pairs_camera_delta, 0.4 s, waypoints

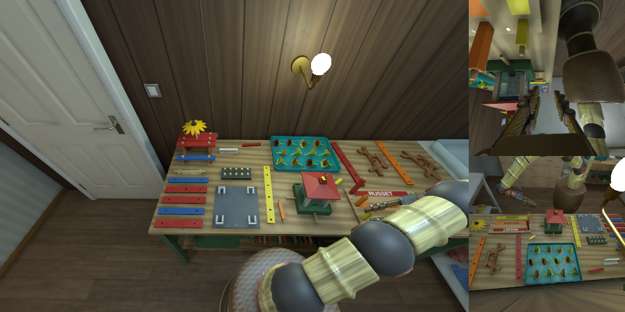R 616 260 786, -87 32 38, -2 74 -67, 32. Base. Camera 926, 0 -67 -74

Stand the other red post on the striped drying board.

position x=+0 y=+0 z=+0 | base forward=+39 left=+100 turn_left=-0.1
